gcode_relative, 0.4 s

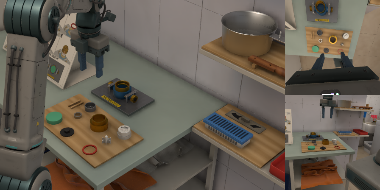R 517 127 1037, -1 0 -100, -12 -99 0, 54. Base. Camera -466 -603 1786, 72 40 -57, 50 -87 2

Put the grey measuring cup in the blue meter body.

G91 G1 X55.4 Y48.2 Z-43.5 A-0.3 B0.0 C-3.3 S54.0
